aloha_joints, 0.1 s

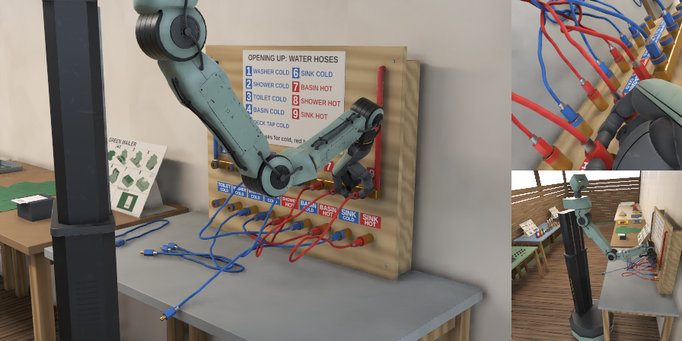R joints -20 31 85 25 -101 -99, 634 275 241, 43 -6 -90, -45 85 -27, 3, tips 23 41 127, 25 71 131, 8 55 75, -14 52 67. Torso joints 781. Base. Camera -116 -1353 683, 26 94 -20, 96 -27 -1
[-0.351, 0.545, 1.492, 0.436, -1.769, -1.720, 0.03, 0.023, 0.041, 0.127, 0.025, 0.071, 0.131, 0.008, 0.055, 0.075, -0.014, 0.052, 0.067, 0.781, 0.000, 0.000, 0.000]

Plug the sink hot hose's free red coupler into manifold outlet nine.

[-0.345, 0.570, 1.454, 0.436, -1.752, -1.726, 0.00, 0.025, 0.063, 0.116, 0.029, 0.048, 0.116, 0.008, 0.054, 0.075, -0.014, 0.051, 0.067, 0.781, 0.000, 0.000, 0.000]
